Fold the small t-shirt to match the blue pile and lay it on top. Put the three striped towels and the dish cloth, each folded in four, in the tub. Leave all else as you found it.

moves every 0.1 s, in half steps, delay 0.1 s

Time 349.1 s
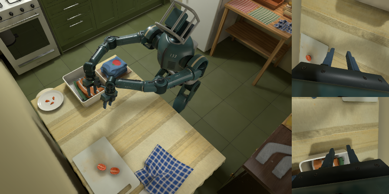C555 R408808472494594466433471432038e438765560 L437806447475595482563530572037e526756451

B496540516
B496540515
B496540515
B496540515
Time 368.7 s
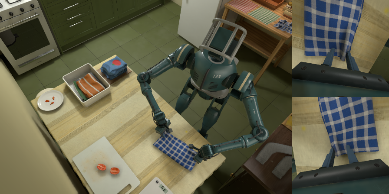C555 R537846414525596488438506422036e499786491 L584846374488598518566494575036e662775380

R504496505 L505496506
R502492506 L504492505
R501480504 L503482503
R501470502 L501470502
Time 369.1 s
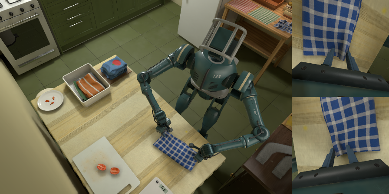C555 R538846415525596488438506422036e499785492 L585845375488598518566494575036e663774380

R501458502 L501456502
R498448501e492470499 L500446500
R498436501 L500436500
R500432500 L498432501
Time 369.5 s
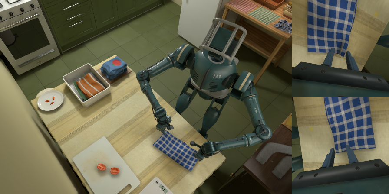C555 R538837415525596487438506422036e497781492 L586836375488598518566494575036e665771380

R500456500 L500456500
R500482500 L500484500
hold
R500500500
